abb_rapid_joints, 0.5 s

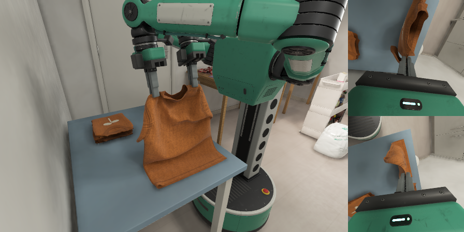R joints 112 16 -91 104 108 -67 95, 484 108 272, 8 38 -92, 9 92 39, 3. L joints 112 21 -99 79 -73 103 -119, 638 116 269, -5 18 -98, -8 98 18, 3. Torso joints 531. Base. Camera 845 564 433, -47 -76 -44, -85 52 0
T_ROB_R: MoveAbsJ [112.4,15.9,-90.9,104.2,107.6,-67.3,95.3], vmax, fine, tool0;
T_ROB_R: g_MoveTo 2.5;
T_ROB_L: MoveAbsJ [111.6,21.2,-98.8,78.6,-73.5,103.5,-119.0], vmax, fine, tool0;
T_ROB_L: g_MoveTo 3.0;
Set_torso [531.5];
Set_base [0.0,0.0,0.0];

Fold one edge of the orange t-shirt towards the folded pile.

T_ROB_R: MoveAbsJ [114.8,11.5,-88.9,98.5,110.4,-68.6,98.8], vmax, fine, tool0;
T_ROB_R: g_MoveTo 3.1;
T_ROB_L: MoveAbsJ [117.2,23.6,-103.0,77.9,-69.6,103.7,-119.0], vmax, fine, tool0;
T_ROB_L: g_MoveTo 3.2;
Set_torso [532.4];
